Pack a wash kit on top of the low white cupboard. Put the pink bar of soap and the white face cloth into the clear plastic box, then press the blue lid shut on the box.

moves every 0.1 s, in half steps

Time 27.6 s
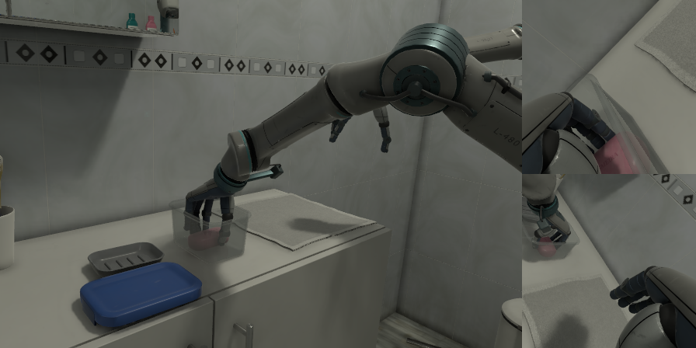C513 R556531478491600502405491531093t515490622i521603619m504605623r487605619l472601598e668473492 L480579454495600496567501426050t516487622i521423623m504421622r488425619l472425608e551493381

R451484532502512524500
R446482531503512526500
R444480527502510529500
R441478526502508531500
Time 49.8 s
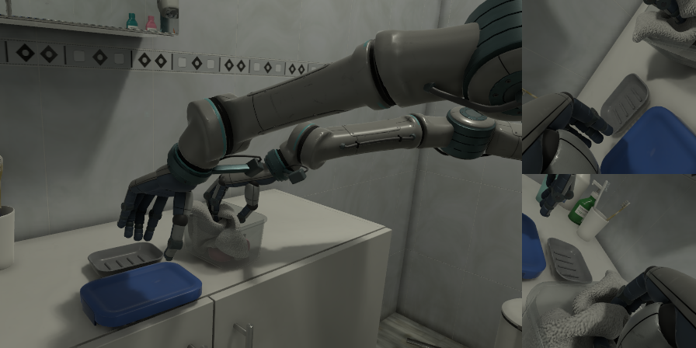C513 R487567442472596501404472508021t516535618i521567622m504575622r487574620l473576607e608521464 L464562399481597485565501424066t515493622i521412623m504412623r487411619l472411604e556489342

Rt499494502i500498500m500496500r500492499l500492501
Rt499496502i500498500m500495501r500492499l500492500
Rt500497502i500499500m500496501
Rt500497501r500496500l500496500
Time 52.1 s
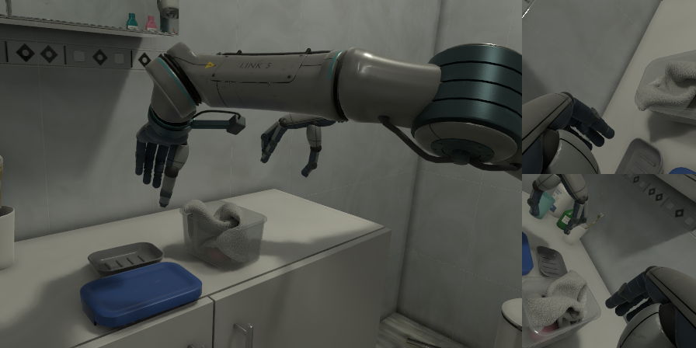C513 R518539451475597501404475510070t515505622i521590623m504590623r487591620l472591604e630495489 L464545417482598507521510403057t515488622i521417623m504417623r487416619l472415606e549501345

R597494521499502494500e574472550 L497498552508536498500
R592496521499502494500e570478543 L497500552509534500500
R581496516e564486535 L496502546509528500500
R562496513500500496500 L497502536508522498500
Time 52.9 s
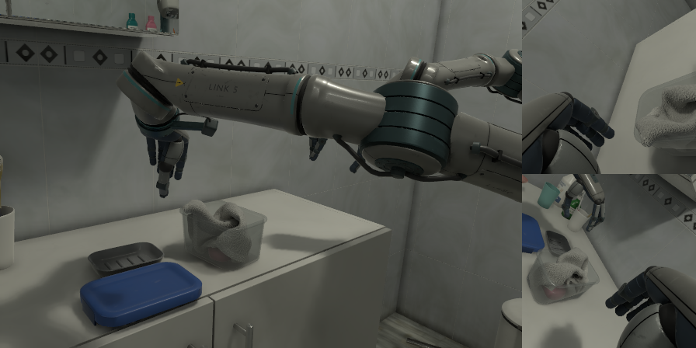C513 R540537456478598501403478511070t515505622i521590623m504590623r487591620l472591604e649490500 L463545430487597519493518402057t515488622i521417623m504417623r487416619l472415606e542509364

hold
L502498503498492501500
L506500506498484501500
L509500508499476503500
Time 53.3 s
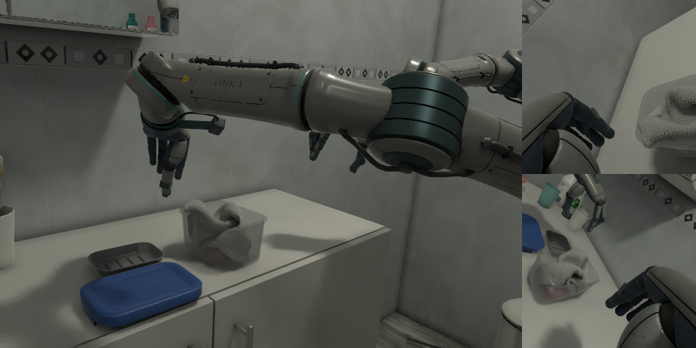C513 R540537456479598501403479511070t515505622i521590623m504590623r487591620l472591604e649490500 L464545431485598517501517401057t515488622i521417623m504417623r487416619l472415606e543507361

L510502513499470503500
L512502516499468503500
L512502516498466504500
L511502515498466505500
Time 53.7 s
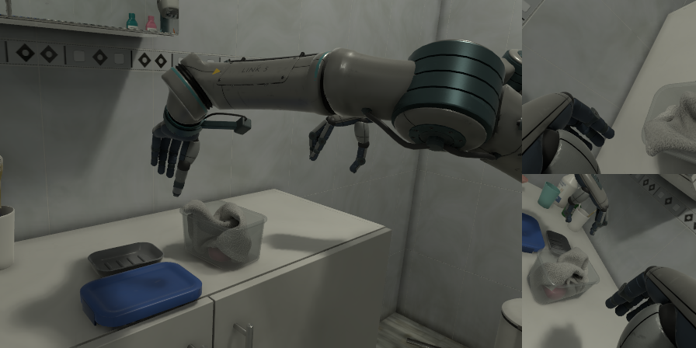C513 R540537456479598501403479511070t515505622i521590623m504590623r487591620l472591604e649490500 L466546434479597511525516405057t515488622i521417623m504417623r487416619l472415606e547500354

L512502516498466505500
L512502516499466503500
L510500517499466503500
L510502517498466504500
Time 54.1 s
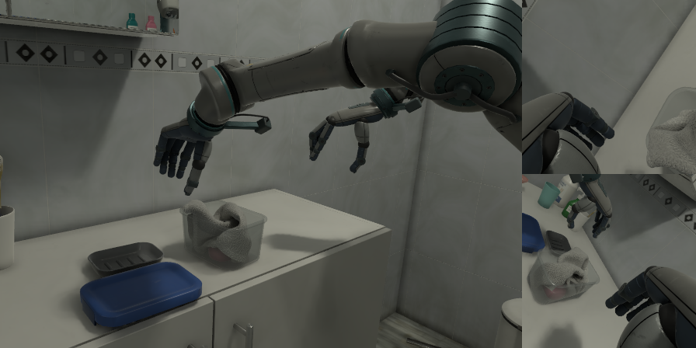C513 R540537456479598501403479511070t515505622i521590623m504590623r487591620l472591604e649490500 L468546437475597504549516414057t515488622i521417623m504417623r487416619l472415606e553489356

L512502516498466504500
L511502515498466504500
L511504515498466504500
L510506517498466504500
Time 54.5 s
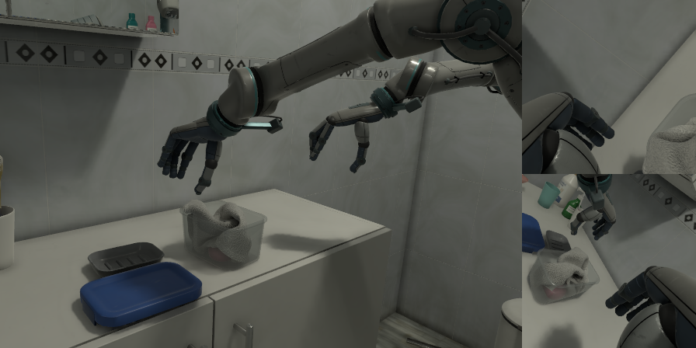C513 R540537456479598501403479511070t515505622i521590623m504590623r487591620l472591604e649490500 L470547439472596496568517429057t515488622i521417623m504417623r487416619l472415606e562477372

L510508517499466503500
L510518517498464501500
L509526520497466502500
L507532521497470502500
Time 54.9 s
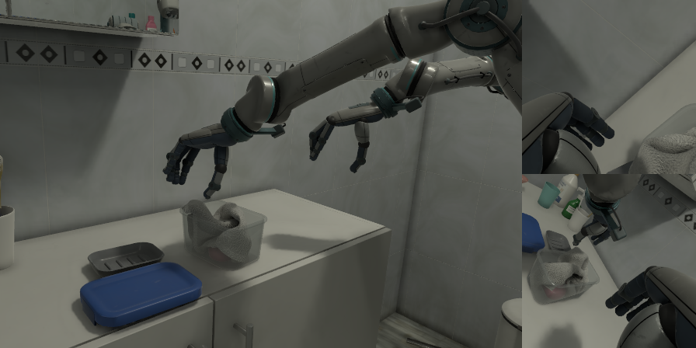C513 R540537456479598501403479511070t515505622i521590623m504590623r487591620l472591604e649490500 L472551443473595488584517449057t515488622i521417623m504417623r487416619l472415606e573475394

L505538518497476502500
L502540512498486501500
L500538504500494500500
L500534500
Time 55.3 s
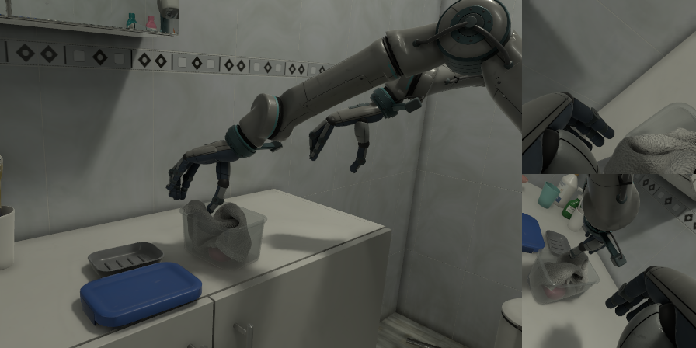C513 R540537456479598501403479511070t515505622i521590623m504590623r487591620l472591604e649490500 L472559445474595485589517457057t515488622i521417623m504417623r487416619l472415606e576480406

L502530499
L502518499
L500506500
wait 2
L499500498t500496500i500506500m500505500r500506500l500505501
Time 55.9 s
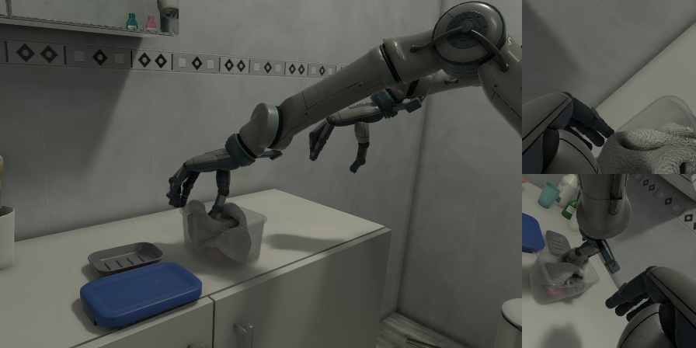C513 R540537456479598501403479511070t515505622i521590623m504590623r487591620l472591604e649490500 L472562445474595485588517457057t515488622i521417623m504417623r487416619l472415606e576482408

L499500498499500503500
Lt500496500i500506500m500505500
L500500500500500500500t500497500i500505500m500505500r500505500
Li500505500m500505500r500505500l500508501
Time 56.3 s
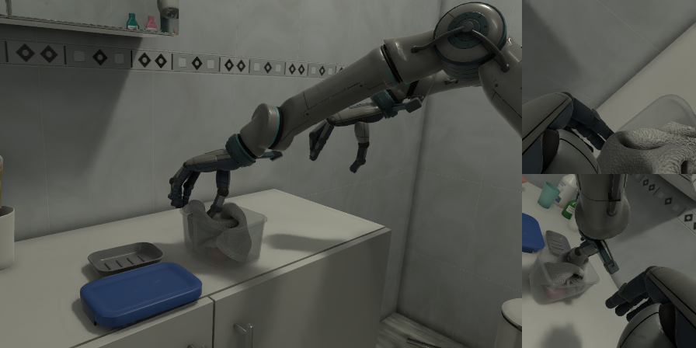C513 R540537456479598501403479511070t515505622i521590623m504590623r487591620l472591604e649490500 L472562445473595484588518457047t515484622i521423623m504423623r487422619l472420607e576482408

Lt500498500i500505500m500505500l500513501
Lt500497500i500505500m500505500r500504500
Lt499496500i500505500m500505500r500504500l501508500
Lt499496500i500503500m500505500r500504500l501506500
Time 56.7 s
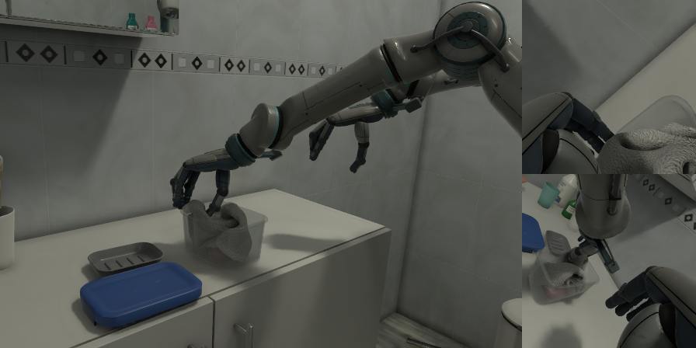C513 R540537456479598501403479511070t515505622i521590623m504590623r487591620l472591604e649490500 L472562445473595485588518457039t515481622i521428623m504429623r487428619l472433608e576482408

Lt500495500i501500500m500505500r500504500
Lt500495500i500499500m500505500r500504500l500504500
Lt500494500m500505500r500504500l500504500
Lt500494500m500505500r500504500l500504500
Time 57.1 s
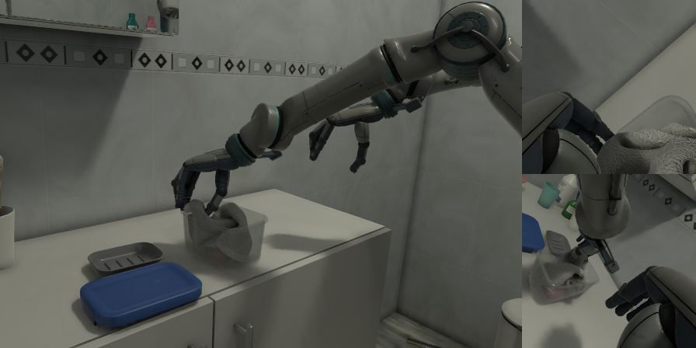C513 R540537456479598501403479511070t515505622i521590623m504590623r487591620l472591604e649490500 L472562445473595485588518457031t515476622i521427623m504435623r487433619l472438608e576482408

Lt500494500m500505500r500504500l500504500
Lt500494500m500505500r500504500l500504500
Lt500494500m499500500r500504500l500505499
Lt500494500m500499500r500504500l500505499
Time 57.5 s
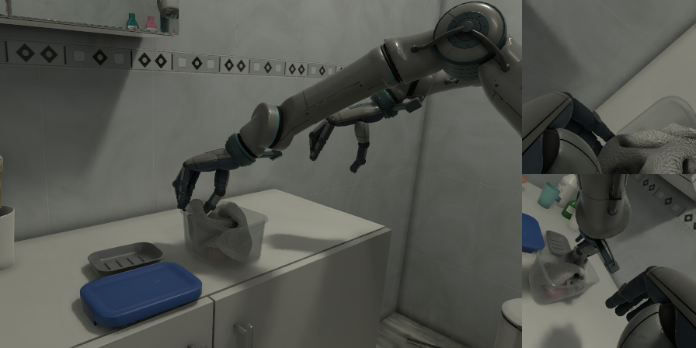C513 R540537456479598501403479511070t515505622i521590623m504590623r487591620l472591604e649490500 L472562445473595485588518457022t515470622i521427623m504439623r487437619l472444607e576482408

Lt500494500r500504500
Lt499494500r500504500l500501500
Lt499494499r500504500l500499500
Lt499494499r500504500l500502500
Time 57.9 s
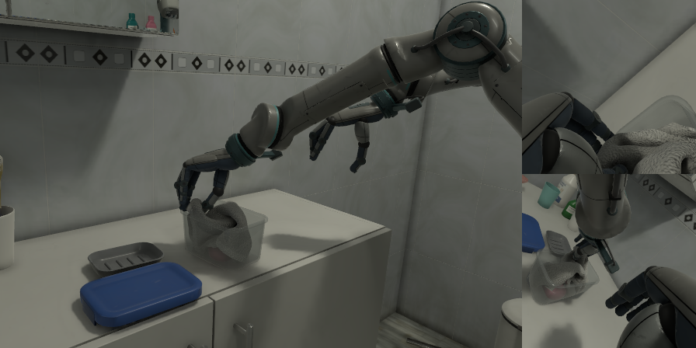C513 R540537456479598501403479511070t515505622i521590623m504590623r487591620l472591604e649490500 L472562445473595485588518457017t515464623i521427623m504438623r487442619l472446607e576482408

Lt500494499r500504500l500504499
Lr500504500l500501500
Lt500495500r500504500l500502500
Lt500495500r500505500
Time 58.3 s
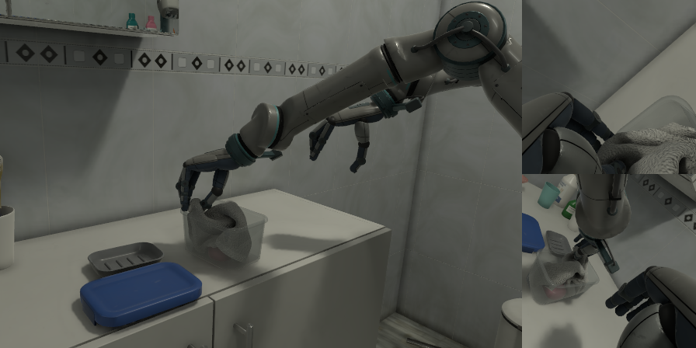C513 R540537456479598501403479511070t515505622i521590623m504590623r487591620l472591604e649490500 L472562445473595485588518457014t515460622i521427623m504438623r487447619l472448607e576482408

L503500501502502499500t500495500r500505500
L508496507502508496500t499494499
L516492512505514493500t499494499r500503500
L523490517506520490500t500494497i500505499m500503499r500489500l500491501
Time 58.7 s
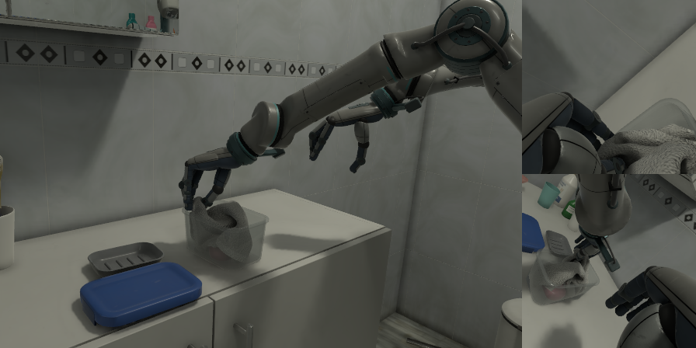C513 R540537456479598501403479511070t515505622i521590623m504590623r487591620l472591604e649490500 L474561446475596488586517452010t515456623i521426623m504437623r487451620l472450606e575479404

L527492519507522487500t501487494i500510499m500505499l501488502
L528502521507522484500t502481489i500513498m500507497
L524512518507520484500t503477487i500514497m500508497
L517522513507514487500
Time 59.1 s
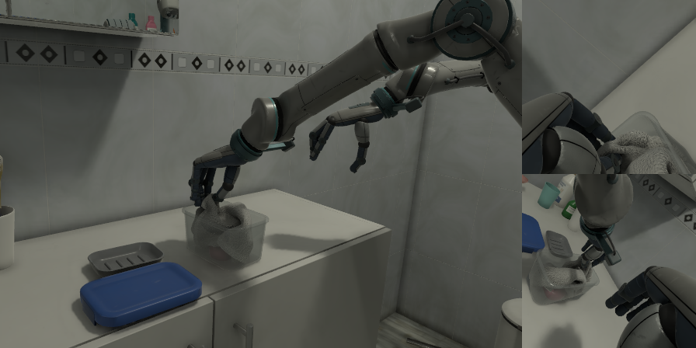C513 R540537456479598501403479511070t515505622i521590623m504590623r487591620l472591604e649490500 L480562451483599496579511439000t516451620i521434622m504438623r487440620l473439608e568477391

L511530507504510491500t503479487
L505538502503508494500t503479487i499511497m501509496
L502538499502504496500t503478487
L502536499502502496500t503478486
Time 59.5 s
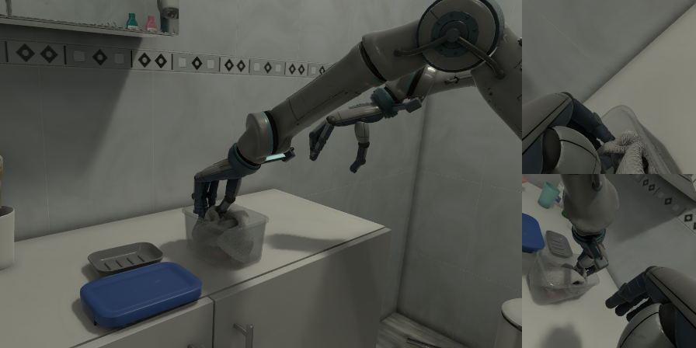C513 R540537456479598501403479511070t515505622i521590623m504590623r487591620l472591604e649490500 L482569452488599499576508435000t516451620i521434622m504439623r487440620l473438608e562480388

L502528499501502497500t503477486i500512497
hold
hold
L497508499
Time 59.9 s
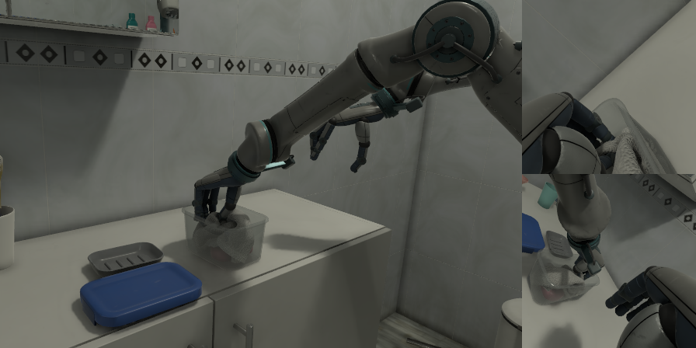C513 R541537456478598501403478511070t515505622i521590623m504590623r487591620l472591604e649490500 L482572452489599500575509435000t516451620i521434622m504439623r487440620l473438608e561482387

R498502501
hold
L499502498t503481488i499511497m500507497r500499500l499497500
L495498496t501498496i500503499m500499499r500493500l499493500
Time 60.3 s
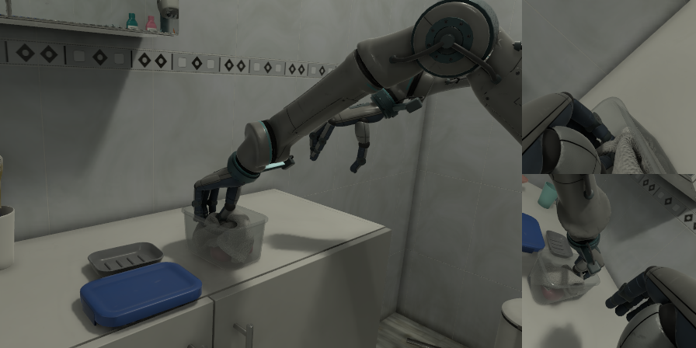C513 R541537456479598501403479511070t515505622i521590623m504590623r487591620l472591604e649490500 L482572452489599500575508435000t516451620i521434622m504438623r487439620l472437608e561482387

L494492494499500498500t499520502i500494501m500492500r501492500l500491500
L497488495t499530502i500490501m500486500r501488500l500487499
L499490498t498532503i500489501m500485501r500490500l500489499
Lt499527500i500494500r500492500l500493499
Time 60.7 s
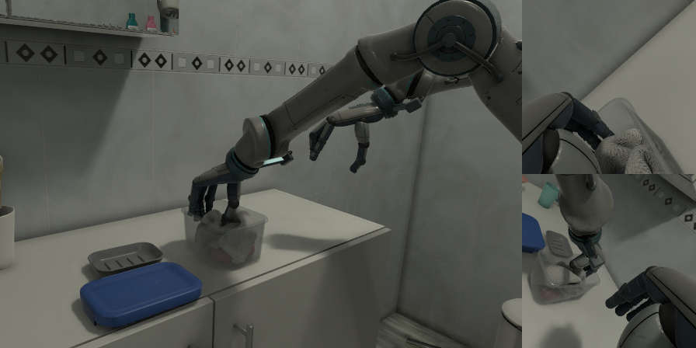C513 R541537456479598501403479511070t515505622i521590623m504590623r487591620l472591604e649490500 L482570451489599500575508435035t515475621i521424623m504427622r488426620l472423607e561481386

Lt499520500m500492501
L498502501t500516500i500501500
Lt500502501i500504500m501500500r500506500l500505501
Lt502484498i500511499m500505499
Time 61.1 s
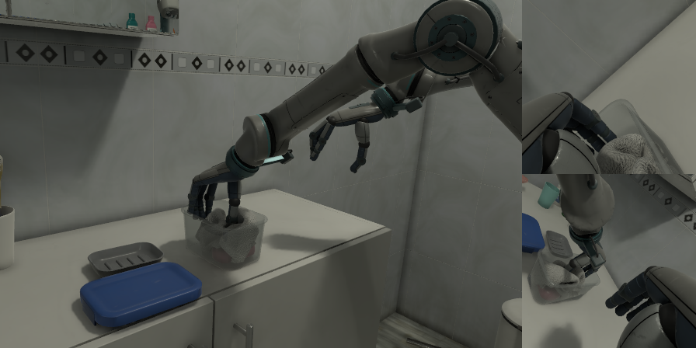C513 R541537456478598501403478511070t515505622i521590623m504590623r487591620l472591604e649490500 L482569451489599500575508435044t515484621i521426623m504426623r488426620l472424608e561481386

Lt503470493i500517497m500509498
Lt503470490i500516496m500509497l500502500
Lt502481493i500511497m500508498r500503500l500503500
Lt500495499i500507499m500507499r500508500l500508500
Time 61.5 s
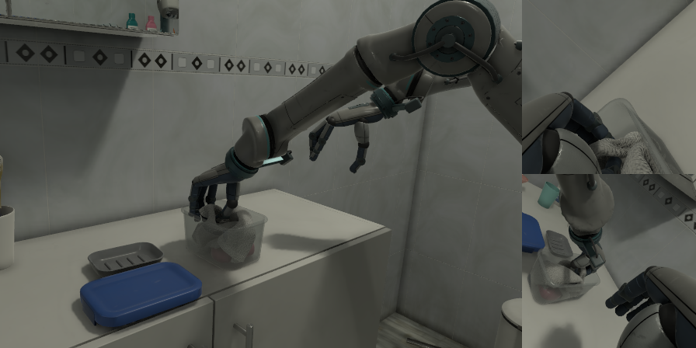C513 R540537456479598501403479511070t515505622i521590623m504590623r487591620l472591604e649490500 L481570451490599500575508435007t517459615i521438621m504436620r488431620l472429608e561481386

Lt499503503i500504500m500504501r500508500l500509500
Lt499506504i500503501r500508500l500508500
Lt499507504m500501502r500506500l500506500
Lr500505500l500504500
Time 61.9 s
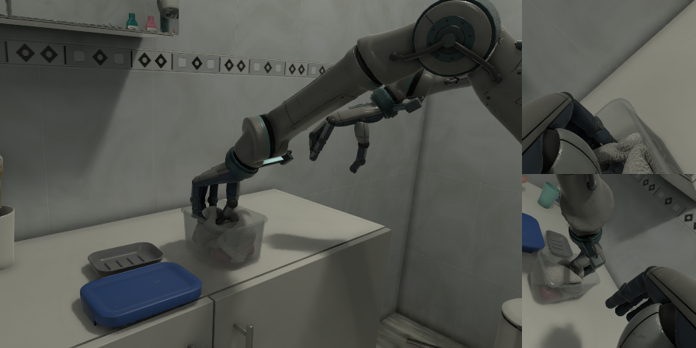C513 R540537456479598501403479511070t515505622i521590623m504590623r487591620l472591604e649490500 L481570451490599500575508435011t516464619i521439622m504439622r488441620l472439608e561481386

Lt500504502m500502501r500504500l500504500
Lt500503501r500503500l500504500
Lt500504501m500502500r500503500
hold
Ll500501500
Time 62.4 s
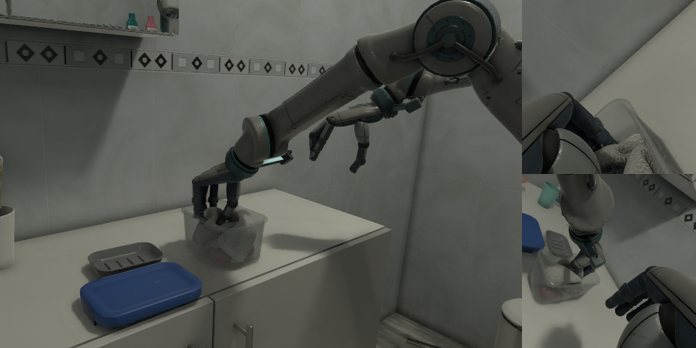C513 R540537456479598501403479511070t515505622i521590623m504590623r487591620l472591604e649490500 L481570451489599500575508435012t516467620i521440622m504441622r488445620l472443608e561481386

Lt500503501
L500488500t499505502i500497501m500497501r500496500l499497500
L500470500t499511501i500488501m500488501r499486501l499487501
L502454499t499516501i500481501m500484501r500477501l499481500
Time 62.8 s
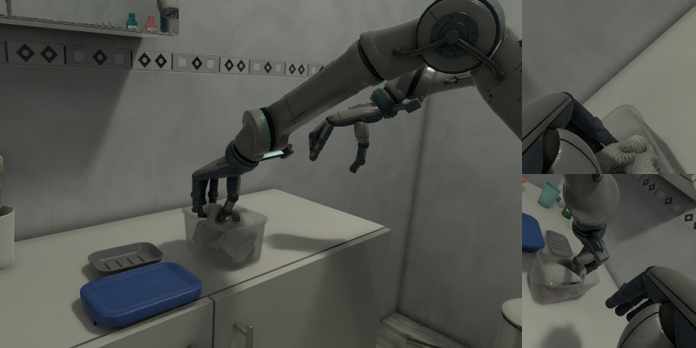C513 R540537456479598501403479511070t515505622i521590623m504590623r487591620l472591604e649490500 L481565451489599499575508435025t515474622i521433623m504435623r487437621l471436608e562480385

L502450499t500515500i500483500m500482500r500483500l500480499e505486476
R500500500 L501440497i500489499m500487499r501491499l501487498e506484474
L498430492i500495499r500493499l501491498
L492430474500502500500t500501500m500497500r500494499
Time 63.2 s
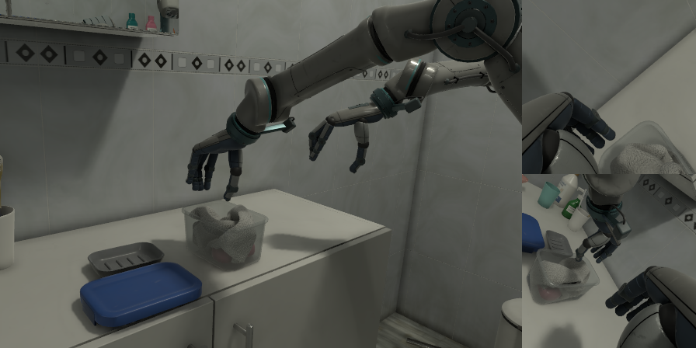C513 R540537456479598501403479511070t515505622i521590623m504590623r487591620l472591604e649489500 L481552450489599500575508434052t515486622i521419623m504419623r488421620l472419606e564476380

L486446451497504499500
L477480428496506500500
L471512416496506500500
L467532409495506498500
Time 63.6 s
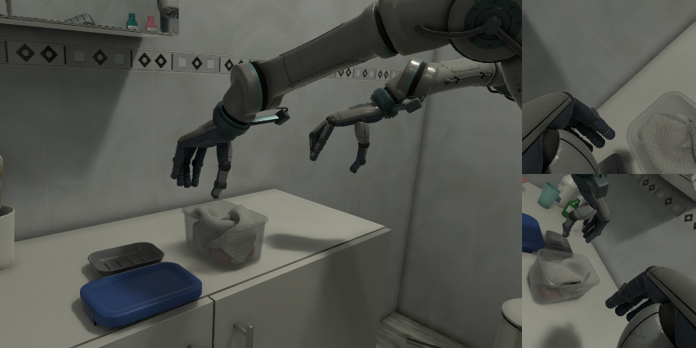C513 R540537456479598501403479511070t515505622i521590623m504590623r487591620l472591604e649489500 L476549434489599497572506431052t515486622i521419623m504419623r487418619l472417606e562476367

L467532409495508498500
L467534406493508499500
L466532407494508501500
L468530410496506500500
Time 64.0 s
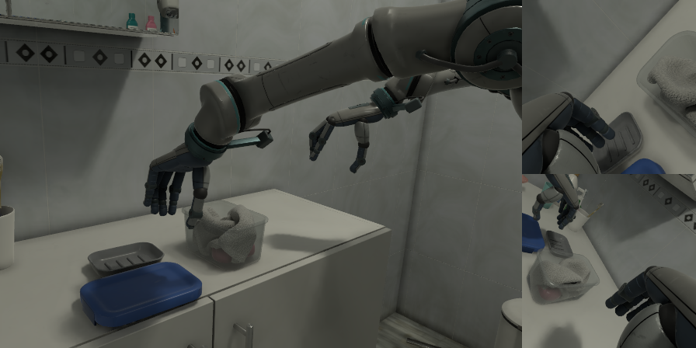C513 R540537456478598501403478511070t515505622i521590623m504590623r487591620l472591604e649489500 L469556413489599494568503427052t515486622i521419623m504419623r488418619l472417606e558483353

L471530416496506500500
L475526431496506500500
L481518451497504499500
L491510473497502499500
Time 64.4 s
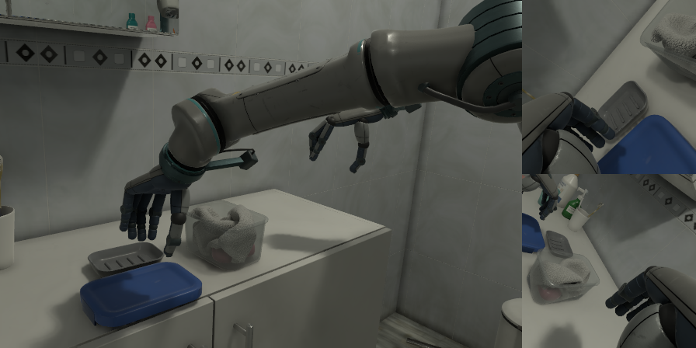C513 R540537456479598501403479511070t515505622i521590623m504590623r487591620l472591604e649489500 L464561400489599492565501424052t515486622i521419623m504419623r488418619l472417606e555490343

hold
hold
hold
hold
Lt500501500i500499500
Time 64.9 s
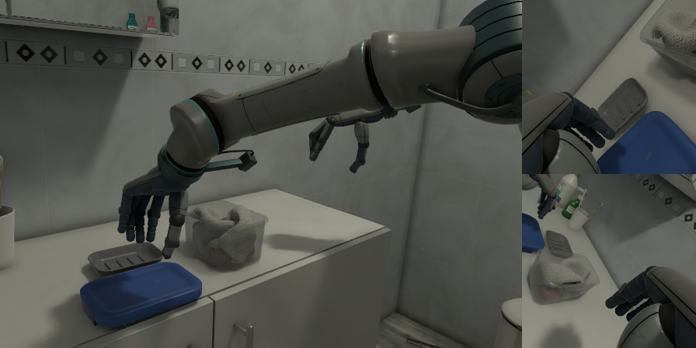C513 R540537456479598501403479511070t515505622i521590623m504590623r487591620l472591604e649489500 L464561399489599491565500424052t515486622i521419623m504419623r488418619l472417606e555490343

Lt500509502i500489498m500495499r500499500
Lt499526500i500473492m500485497r500487499l499494498
Lt500540492i500462483m500462488r500471494l498480492
Lt499540484i500462478m500456482r500461487l497468481
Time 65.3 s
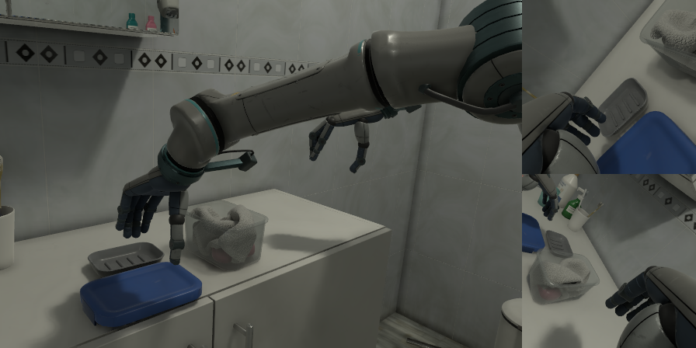C513 R540537456479598501403479511070t515505622i521590623m504590623r487591620l472591604e649489500 L464561399489599491565500424093t515517620i521387612m504393617r487399617l471405602e555490343

Lt500527484r500464483l497467475
Lt500513488r500477486
Lm500494495r500488491
Ll499496494
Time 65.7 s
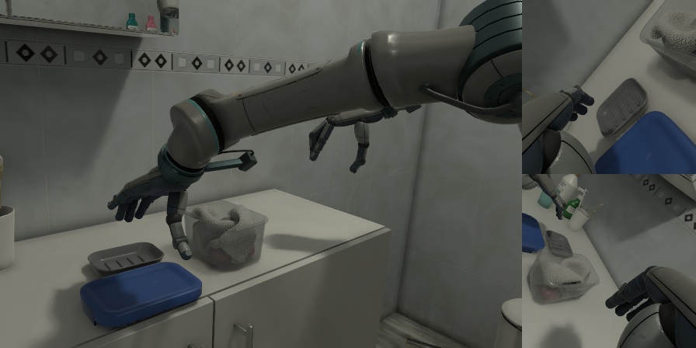C513 R540537456479598501403479511070t515505622i521590623m504590623r487591620l472591604e649489500 L464561399489599491565500424093t515536606i521370599m504369604r487369601l468378579e555490343

L496506500498500501500t500492505i500508508m500505505r500504504l502504505
L487524498496500505500t500491509i500511510m500511510r500510509l502504505
L480540497495500507500t500496503i500502501m500502501r500506505
L480552497495500507500t500501498i500501500m500502501r500503503l501502502
